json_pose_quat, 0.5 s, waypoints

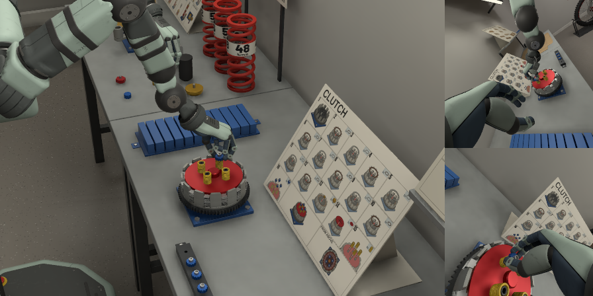R 517 -216 119, 5 -2 -100, 96 -28 5, 11, tips 20 28 104, 19 51 105, 4 52 105, -8 36 47. L 459 31 252, -5 -26 -97, -51 84 -20, 29, tips 13 -18 105, 20 -60 105, 5 -60 106, -8 -34 55. Base. Camera 95 -1469 1054, 27 78 -57, 94 -33 -1
{"right": {"position": [0.517, -0.216, 0.119], "rotation": [0.022, 0.800, 0.599, 0.016], "gripper": 0.011, "thumb": [0.020, 0.028, 0.104], "index": [0.019, 0.051, 0.105], "middle": [0.004, 0.052, 0.105], "ring": [-0.008, 0.036, 0.047]}, "left": {"position": [0.459, 0.031, 0.252], "rotation": [0.058, 0.259, -0.957, 0.119], "gripper": 0.029, "thumb": [0.013, -0.018, 0.105], "index": [0.020, -0.060, 0.105], "middle": [0.005, -0.060, 0.106], "ring": [-0.008, -0.034, 0.055]}, "base": [0.000, 0.000, 0.000]}

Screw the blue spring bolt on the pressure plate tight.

{"right": {"position": [0.516, -0.217, 0.119], "rotation": [0.022, 0.801, 0.598, 0.015], "gripper": 0.018, "thumb": [0.015, 0.023, 0.104], "index": [0.020, 0.054, 0.106], "middle": [0.005, 0.055, 0.105], "ring": [-0.008, 0.035, 0.048]}, "left": {"position": [0.458, 0.031, 0.253], "rotation": [0.057, 0.259, -0.957, 0.118]}}
